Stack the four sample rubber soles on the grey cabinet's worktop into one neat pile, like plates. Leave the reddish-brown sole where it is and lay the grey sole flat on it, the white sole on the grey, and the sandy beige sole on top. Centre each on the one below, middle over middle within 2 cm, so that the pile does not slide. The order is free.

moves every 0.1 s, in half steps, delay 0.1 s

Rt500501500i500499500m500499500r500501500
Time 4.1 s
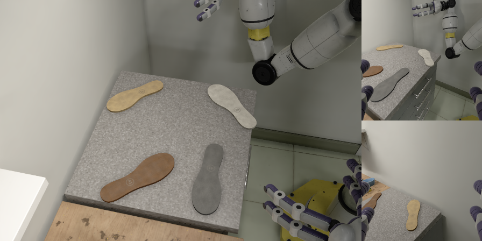C551 R500703556417514446448513584202t529383735i529616735m471616735r471384735e597797557 L581712360468529590595503532202t529617735i529383734m471383734r471617734e682779280

R504500486t500512500i500488500m500488500r500512500e518508516
R507500462e537514527
R510502436502498500500t500510499i500489499m500489499r500511499e528516505
R512506414502494498500t500506499i500490499m500490499r500510499
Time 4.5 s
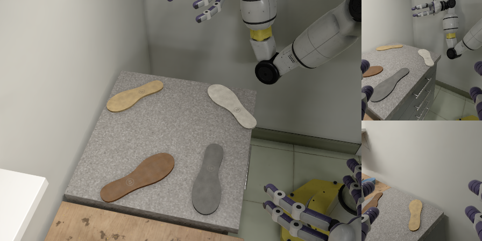C551 R501704549417515446447513584182t529396735i529604735m471604735r471397735e602799560 L581712360468529590595503532202t529617735i529383734m471383734r471617734e682779279

R514512402504492496500t500505500i500489500m500489500r500511500
R515514398506490496500t500506500i500488500m500488500r500512500
R517516398506486496500t500507500i500487500m500487500r500512500e497504474
R515518396508484494500t500508500i500488500m500488500r500512500e491500478
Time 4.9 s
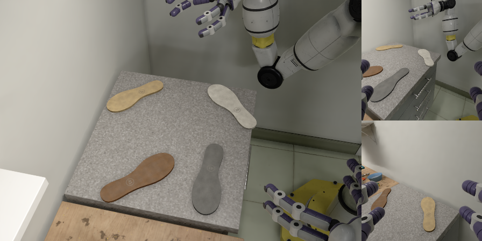C551 R504707526421520442443512582159t529404734i529589734m471589734r471411734e602801554 L581712360469530590595503532202t529617735i529383734m471383734r471617734e682779279

R513520398508482492500t500508500i500488500m500488500r500512500e501494522
R515522398510480492500t500509500i500487500m500488500r500512500e503488548
R515526400510480492500t500509500i500488500m500488500r500512500
R515526398510478492500t500510500i500488500m500488500r500512500
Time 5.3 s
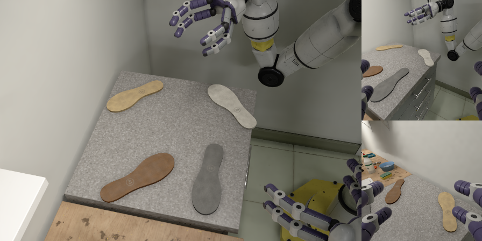C551 R507712504429530436435510576132t529415734i529573734m471574734r471426734e602800558 L581712360469530590595503532202t529617735i529383734m471383734r471617734e682779279

R515526398512478492500t500510500i500488500m500488500r500512500
R513528400514478492500t500510500i500488500m500488500r500512500e471472527
R514530400514476492500t500510500i500488500m500488500r500512500e469466541
R514532402514476490500t500511500i500488500m500488500r500512500e464470517
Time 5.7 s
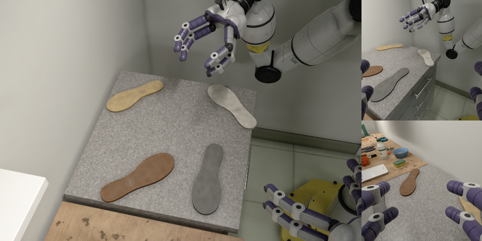C551 R511720478443543430425507565101t529430734i529557734m471557734r471442734e595794562 L581712360469530590595503532202t529617735i529383734m471383734r471617734e682779280

R514534402514476492500t500512500i500495500m500495500r500505500
R513534400514476492500t500512500i500495500m500495500r500505500
R512534402514476492500t500512500i500497500m500496500r500504500e455474477
R512536402514476494500t500501500i500498500m500498500r500502500e454460505
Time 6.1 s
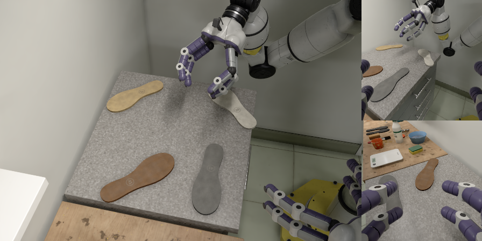C551 R514728456458555428415505553080t529445734i529551734m471551735r471449735e585788558 L581712360469530590595503532202t529617735i529383734m471383734r471617734e682779280

R512538402516476494500t500502500i500493499m500493499r500507499e454460499
R512540404516476496500t500505500i500499500m500499500r500501500
R512540404514476496500t500505500
R512542404514476496500t500504500
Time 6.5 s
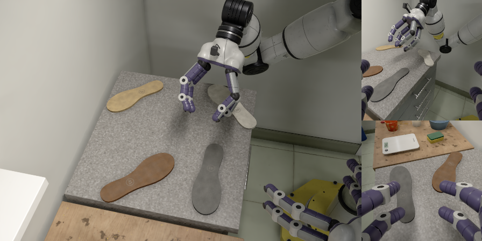C551 R517736437470565430409502540075t529448735i529549734m471549734r471451734e575780553 L581712360469530590595503532202t529617735i529383734m471383734r471617734e682779280

R512544408514478496500t500502500
R512548404514480498500
R510550410514482500500
R510550422510486500500
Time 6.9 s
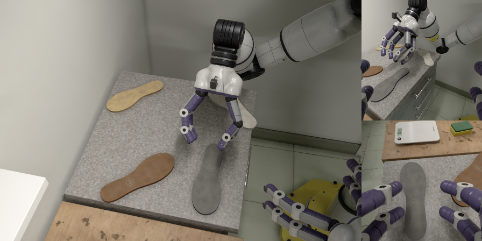C551 R519747416483574434403501526074t529450735i529550734m471549734r471450734e568776540 L581712360469530590595503532202t529617735i529383734m471383734r471617734e682779280

R506546440506490500500
R503542458
R499526478
R500512492
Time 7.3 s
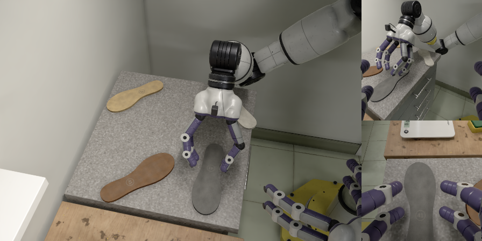C551 R520756406486576436402500521074t529450735i529550734m471549734r471450734e568777534 L581712360469530590595503532202t529617735i529383734m471383734r471617734e682779280

hold
hold
hold
Re492492510
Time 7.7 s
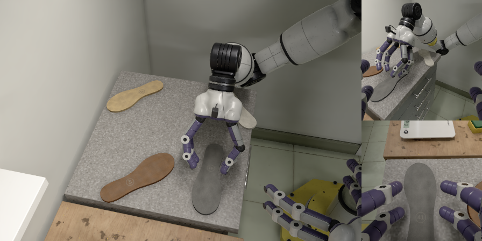C551 R520756406486575436402500522074t529450735i529550734m471549734r471450734e569777534 L581712360468529590595503532202t529617735i529383734m471383734r471617734e682779280

Re481474532
Re469458553
Re460442573
Re448420595
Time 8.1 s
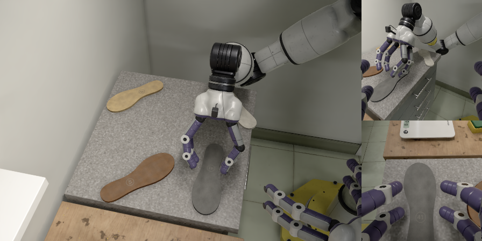C551 R521757406485576436402500522074t529450735i529550734m471549734r471450734e565772540 L581712360468529590595503532202t529617735i529383734m471383734r471617734e682779280

Re464434573
Re477452555
Re479450551
R498498502e483452544
